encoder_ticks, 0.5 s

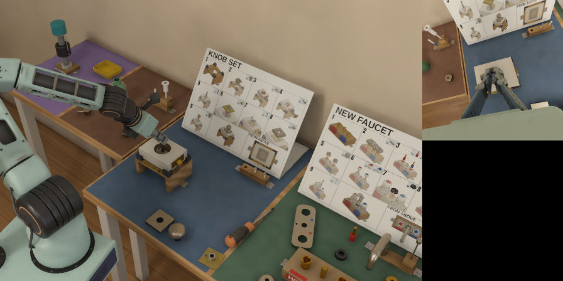R joints 104 -56 94 137 -78 -42 -62, 502 2 956, 55 -13 -82, -24 -97 0, 7. Torso joints 356. Base. Camera -475 -615 1963, 68 31 -66, 42 -91 1
3236,1409,3114,3605,1158,1574,1339,7,356,0,0,2048

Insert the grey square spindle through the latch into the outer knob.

3249,1395,3138,3609,1198,1570,1315,0,356,0,0,2048
